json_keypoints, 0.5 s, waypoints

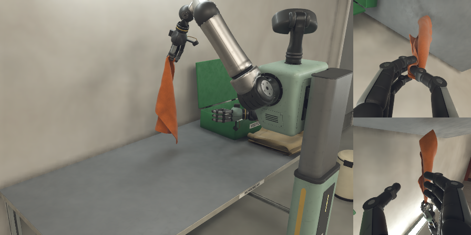R 506 -92 197, 75 66 -1, -66 75 0, 51, tips 0 -35 145, 23 33 147, 0 33 147, -23 33 147. L 625 121 509, 38 0 -93, -40 90 -16, 1, tips 0 4 142, 23 0 143, 0 -14 148, -23 -2 144. Base. Camera -589 1351 814, 65 -68 -34, -72 -70 2
{"right": {"points": [415.9, -172.1, 198.1, 529.1, -118.9, 197.0, 482.1, -66.0, 197.2], "thumb": [0.0, -35.0, 145.0], "index": [23.0, 33.4, 146.5], "middle": [0.0, 33.5, 146.8], "ring": [-23.0, 33.5, 146.9]}, "left": {"points": [579.6, 120.9, 620.4, 621.0, 130.7, 507.8, 629.3, 112.2, 511.1], "thumb": [0.0, 4.3, 142.2], "index": [23.0, 0.0, 143.3], "middle": [0.0, -14.0, 148.0], "ring": [-23.0, -2.4, 144.0]}, "base": [0.0, 0.0, 0.000]}

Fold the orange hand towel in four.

{"right": {"points": [415.6, -172.2, 198.0, 528.6, -118.6, 196.8, 481.9, -66.2, 196.9], "thumb": [0.0, -36.4, 144.8], "index": [23.0, 33.8, 146.5], "middle": [0.0, 33.1, 146.7], "ring": [-23.0, 34.1, 146.8]}, "left": {"points": [579.0, 120.6, 620.3, 620.5, 130.1, 507.7, 628.6, 112.1, 510.9], "thumb": [0.0, -5.6, 136.7], "index": [23.0, -1.0, 143.1], "middle": [0.0, 1.6, 142.2], "ring": [-23.0, 0.7, 142.4]}, "base": [-0.1, 0.0, 0.000]}
